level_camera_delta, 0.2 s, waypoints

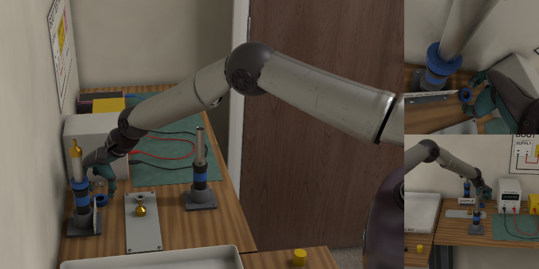R -251 741 1063, 3 100 -1, -91 3 41, 49, tips 15 15 124, 24 78 125, 6 79 125, -10 40 66, -21 39 59. Camera 779, 0 48 88, 100 -1 0

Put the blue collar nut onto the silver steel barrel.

R497514501500500500499t500500500m500500500r500500499l500500500
